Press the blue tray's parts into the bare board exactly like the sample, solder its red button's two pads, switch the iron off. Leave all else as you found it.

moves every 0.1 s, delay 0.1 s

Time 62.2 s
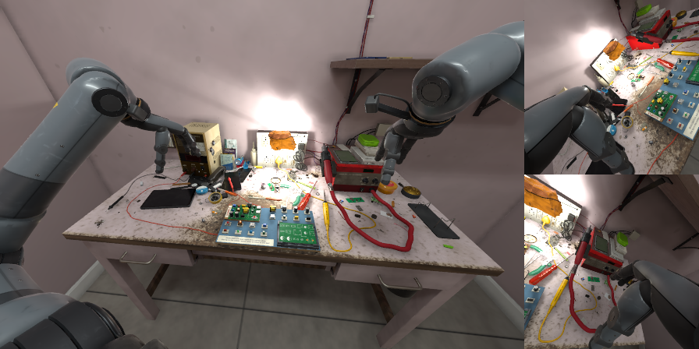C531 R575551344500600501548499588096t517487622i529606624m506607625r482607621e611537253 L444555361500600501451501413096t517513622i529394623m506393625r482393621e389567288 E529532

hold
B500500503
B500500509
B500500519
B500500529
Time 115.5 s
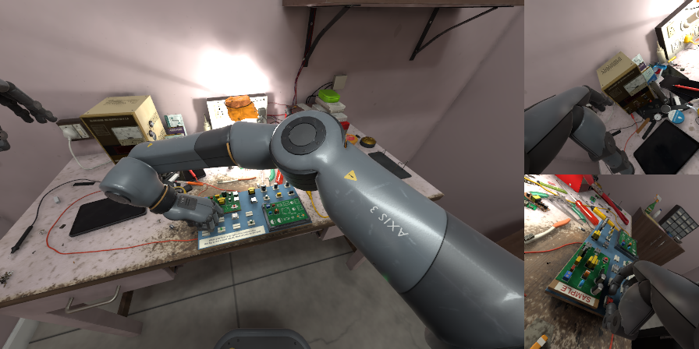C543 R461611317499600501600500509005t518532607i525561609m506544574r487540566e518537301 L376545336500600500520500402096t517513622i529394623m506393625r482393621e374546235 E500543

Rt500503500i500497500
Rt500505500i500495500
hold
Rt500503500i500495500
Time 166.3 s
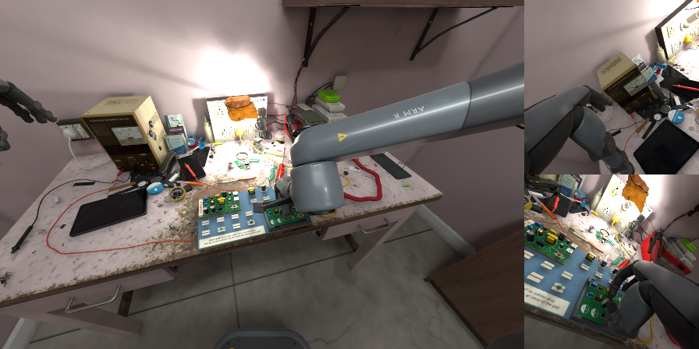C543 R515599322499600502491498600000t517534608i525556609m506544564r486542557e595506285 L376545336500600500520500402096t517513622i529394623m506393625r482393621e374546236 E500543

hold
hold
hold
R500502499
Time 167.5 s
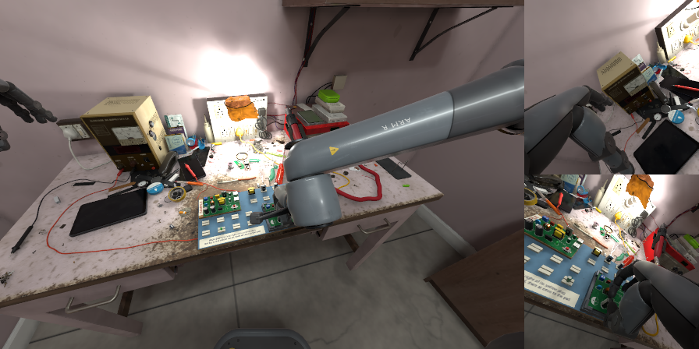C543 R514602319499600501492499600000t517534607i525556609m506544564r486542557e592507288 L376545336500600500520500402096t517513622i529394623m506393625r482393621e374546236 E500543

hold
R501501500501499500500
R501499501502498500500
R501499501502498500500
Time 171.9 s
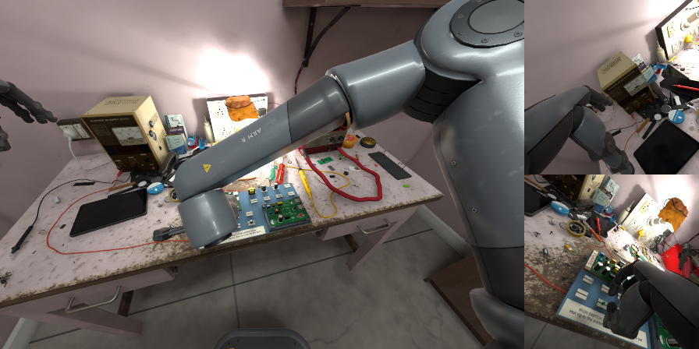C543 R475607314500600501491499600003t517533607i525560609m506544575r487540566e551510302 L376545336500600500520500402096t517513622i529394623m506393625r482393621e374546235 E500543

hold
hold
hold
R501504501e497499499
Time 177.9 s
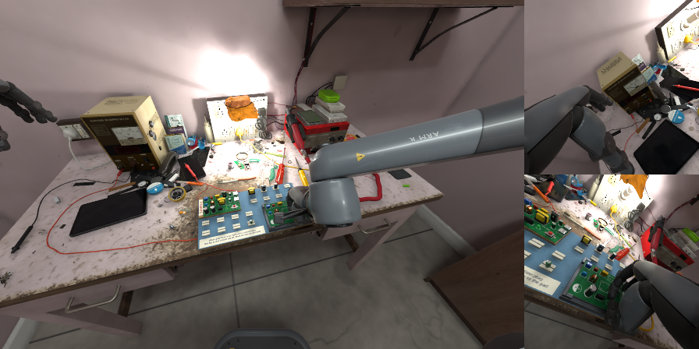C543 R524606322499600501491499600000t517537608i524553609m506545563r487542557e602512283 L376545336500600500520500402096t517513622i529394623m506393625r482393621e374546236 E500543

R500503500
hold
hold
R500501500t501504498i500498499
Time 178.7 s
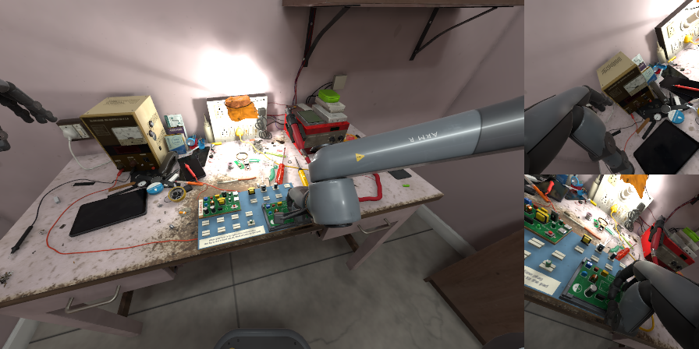C543 R524606322499600501491499600000t517537608i524552608m506545563r487542557e602512283 L376545336500600500520500402096t517513622i529394623m506393625r482393621e374546235 E500543

R500499500t500495500i500506500m500499502r500500501
R500498500t500497500i500506500m500499505r500499505
R499497501m500500506r500498506
R498493506i500502501m500500506r500498506
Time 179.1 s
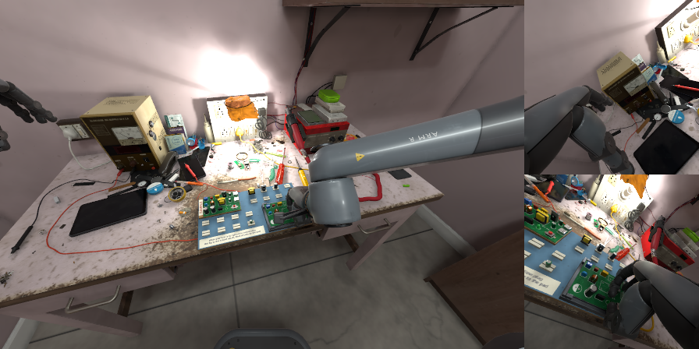C543 R524606322499600501491499600002t517533608i525558608m506544565r487542559e602512283 L376545336500600500520500402096t517513622i529394623m506393625r482393621e374546235 E500543

R496489513t500498500i500502501m500500506r500499505
R492490525m500500505
R488494536i500502500m500500504
R486498541e481500518
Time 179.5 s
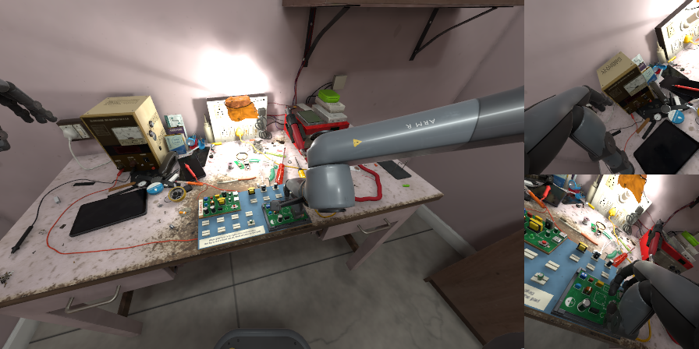C543 R521602331499600501492499600005t517531608i525561609m506544573r487540566e599511286 L376545336500600500520500402096t517513622i529394623m506393625r482393621e374546236 E500543

R486500541
R487500538501499500500
R490501533
R493502524
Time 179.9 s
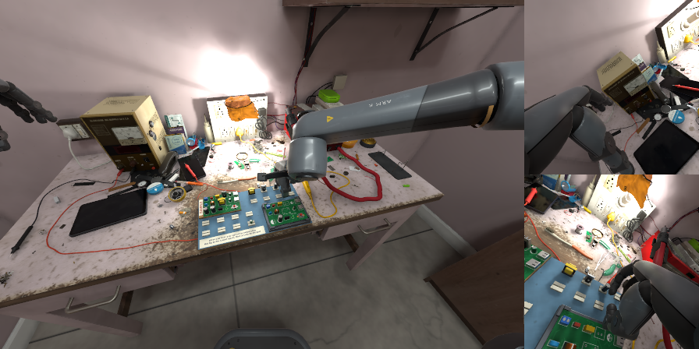C543 R516602346499600501491499600006t517531608i525562609m506544575r487540566e593512292 L376545336500600500520500402096t517513622i529394623m506393625r482393621e374546235 E500543

R496504514
R498503506
hold
hold
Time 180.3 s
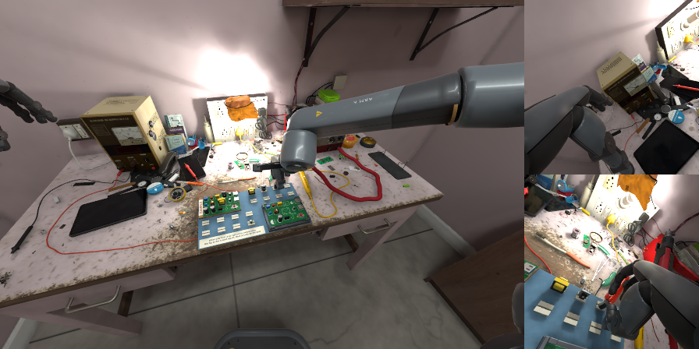C543 R513603353499600501491499600006t517531608i525562609m506544575r487540566e589514295 L376545336500600500520500402096t517513622i529394623m506393625r482393621e374546235 E500543

hold
R500504499
R500507499
R500506500
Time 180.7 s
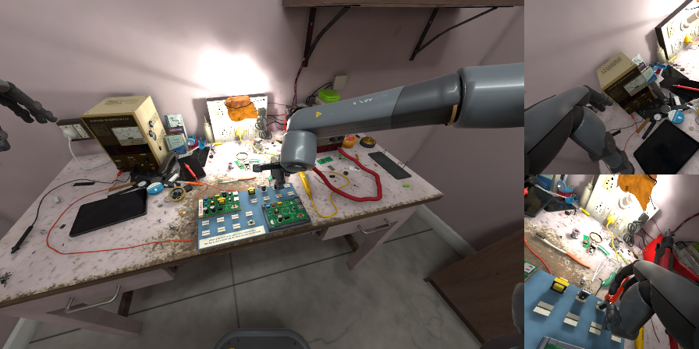C543 R513604353499600501491499600006t517531608i525562609m506544575r487540566e589515296 L376545336500600500520500402096t517513622i529394623m506393625r482393621e374546235 E500543

R501504500
hold
hold
R500500500t501504500i500497500
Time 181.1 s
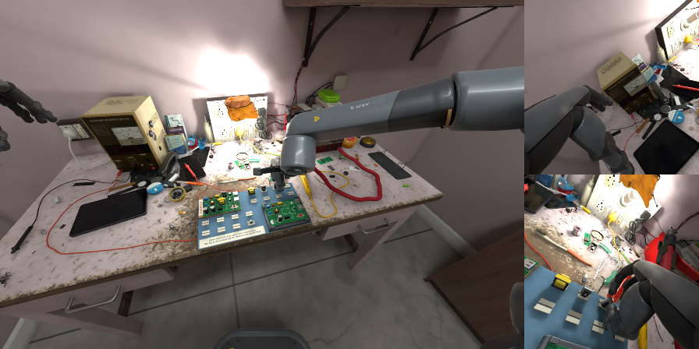C543 R513606353499600501491499600006t517531608i525562609m506544575r487540566e589515296 L376545336500600500520500402096t517513622i529394623m506393625r482393621e374546235 E500543

Rt500506500i499495500
hold
Ri500495500
Rt500498499i500499499
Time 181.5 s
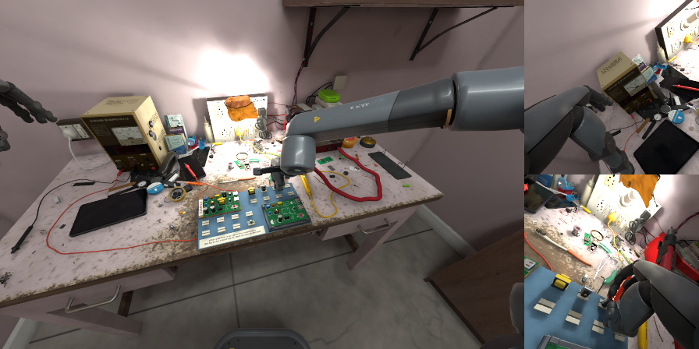C543 R513606353499600501491499600000t517535608i525558609m506544575r487540566e589515296 L376545336500600500520500402096t517513622i529394623m506393625r482393621e374546236 E500543

Rt501501498i500497498m500500499
Rt502503497i500496497m500500497r500500497
Rt501505498
Rt501506498i500495498m500500497r500500497
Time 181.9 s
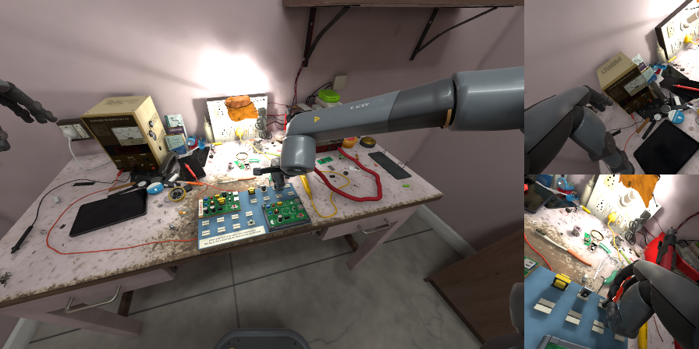C543 R513606353499600501491499600000t517534607i525557609m506544574r487540566e589515296 L376545336500600500520500402096t517513622i529394623m506393625r482393621e374546235 E500543

Rm500500497r500500497
Rm500500497r500500497
Rt501506497i499494497m500500497r500500497
Rm500500497r500500497
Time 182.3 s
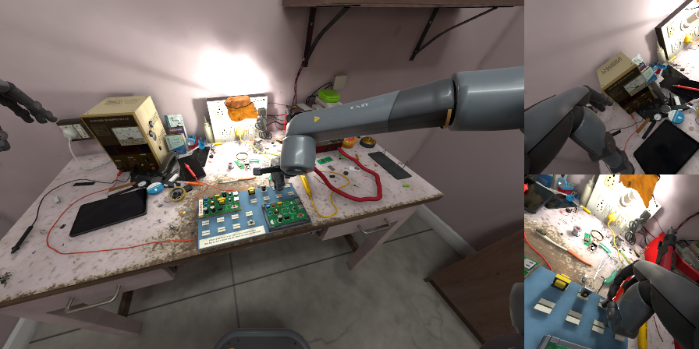C543 R513606353499600501491499600000t517535607i525557609m506544569r487540561e589515296 L376545336500600500520500402096t517513622i529394623m506393625r482393621e374546235 E500543

hold
Rm500500497r500501498
hold
R500497500
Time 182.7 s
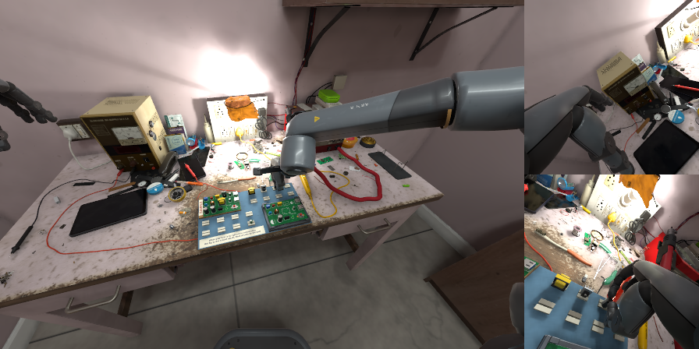C543 R513606353499600501491499600000t517535607i525557609m506544567r487540558e589515296 L376545336500600500520500402096t517513622i529394623m506393625r482393621e374546235 E500543

R500493499m500501498r500501499
R499489494
R499487487
R498483478r500501499e504487489
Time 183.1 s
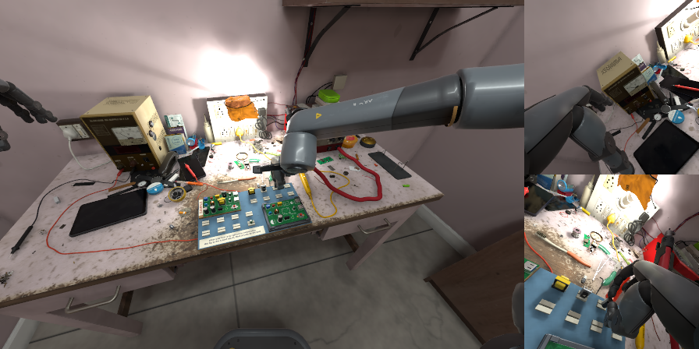C543 R513603351499600501491499600000t517535607i525557609m506545564r487542557e590513294 L376545335500600500520500402096t517513622i529394623m506393625r482393621e374546235 E500543

R497480470
R496485464500500501500
R496493461500500502500
R496500460500499502500
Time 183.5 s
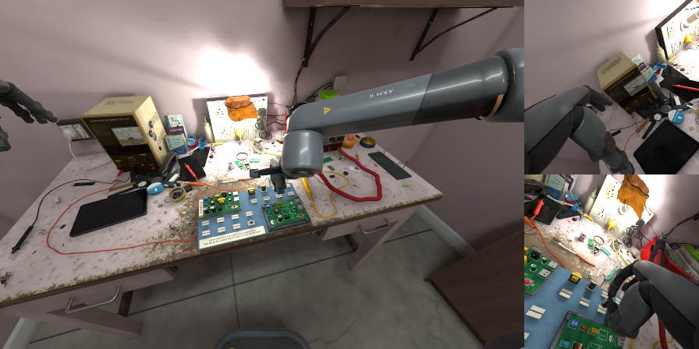C543 R512596337498600502491498600000t517535607i525557609m506545564r486542556e593508288 L376545336500600500520500402096t517513622i529394623m506393625r482393621e374546236 E500543

R496504461499499502500
R496509467e496496499
R497512474e492496503
R498511483
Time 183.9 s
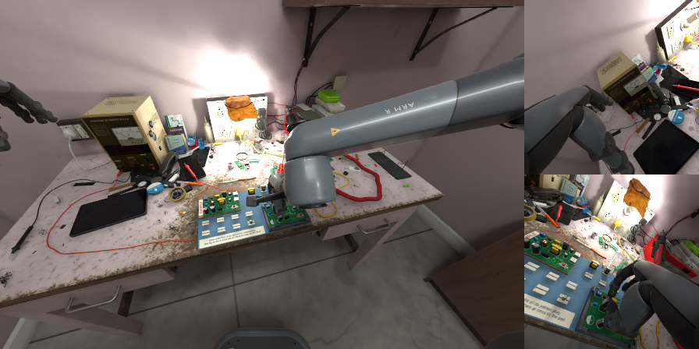C543 R510598322495600501490498599000t517535607i525557609m506545564r486542556e592507288 L376545336500600500520500402096t517513622i529394623m506393625r482393621e374546236 E500543

R499507492500500500500
R500503497
hold
hold
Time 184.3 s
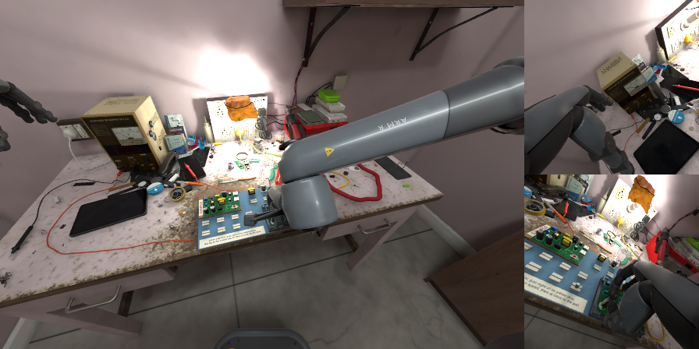C543 R510601318495600501490498599000t517535607i525557609m506545564r486542556e591507289 L376545336500600500520500402096t517513622i529394623m506393625r482393621e374546235 E500543

R500502499500500501500
R500503499500501501500
R501503499500501501500
R500502500
